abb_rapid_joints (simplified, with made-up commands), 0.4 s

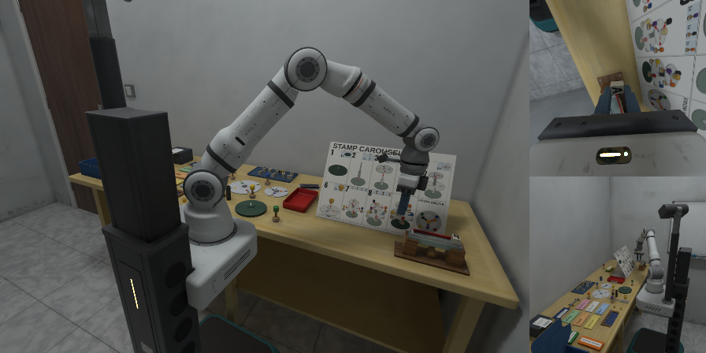R joints 59 36 87 1 58 -143, 370 -504 132, 0 1 -100, 100 -9 0, 23. Torso joints 452. Base. Camera -461 -494 518, 81 46 -37, 50 -86 1
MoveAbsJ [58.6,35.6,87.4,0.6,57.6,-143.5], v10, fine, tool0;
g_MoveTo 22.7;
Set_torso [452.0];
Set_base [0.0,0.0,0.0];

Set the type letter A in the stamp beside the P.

MoveAbsJ [63.7,46.6,68.4,0.1,65.6,-155.8], v300, fine, tool0;
g_MoveTo 0.0;
Set_base [0.2,0.0,0.0];
